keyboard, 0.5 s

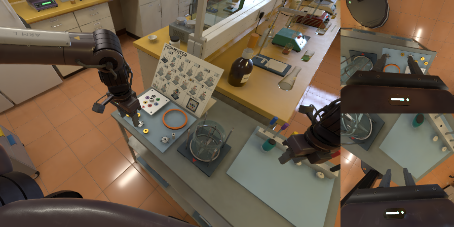R 377 479 200, 0 100 0, 100 0 7, 34. L -155 477 361, 0 100 0, -79 0 61, 61. Base. Camera 750, 0 78 63, 100 0 0

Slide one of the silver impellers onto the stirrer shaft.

B 15 58 -9.9
